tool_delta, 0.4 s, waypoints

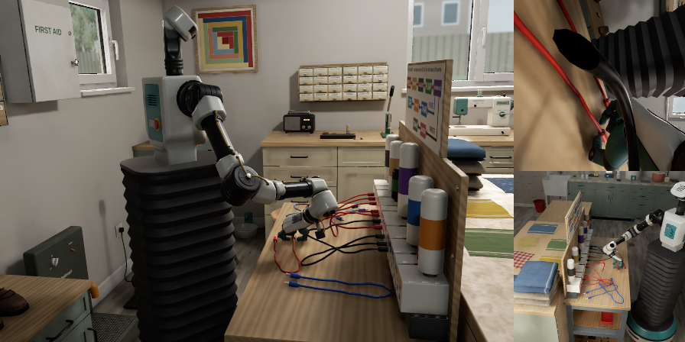R 112 593 1463, 4 82 58, -100 -2 9, 11, tips 17 28 106, 18 65 107, 6 44 75, -10 41 67, -21 39 60. Base. Camera 593, -1 22 98, 100 4 0

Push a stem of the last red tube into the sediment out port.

R501500501500501500493t500504501i500494500m500500500r500500500l500500500 B500500500
